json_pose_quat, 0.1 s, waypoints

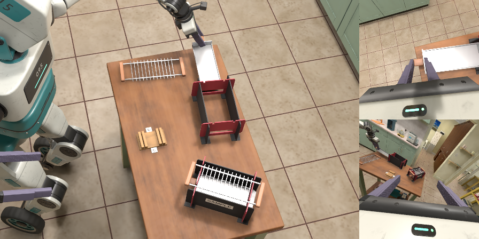R 337 -390 1267, 81 47 -35, 58 -75 32, 128. L 600 464 920, 40 20 -89, 41 -91 -2, 35. Camera 757 -873 2529, -8 51 -86, 97 25 6
{"right": {"position": [0.337, -0.390, 1.267], "rotation": [0.052, -0.745, -0.347, -0.567], "gripper": 0.128}, "left": {"position": [0.600, 0.464, 0.920], "rotation": [0.056, -0.952, -0.202, -0.225], "gripper": 0.035}}

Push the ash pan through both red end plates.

{"right": {"position": [0.338, -0.389, 1.267], "rotation": [0.048, -0.748, -0.341, -0.568]}, "left": {"position": [0.600, 0.460, 0.921], "rotation": [0.053, -0.951, -0.203, -0.226], "gripper": 0.025}}
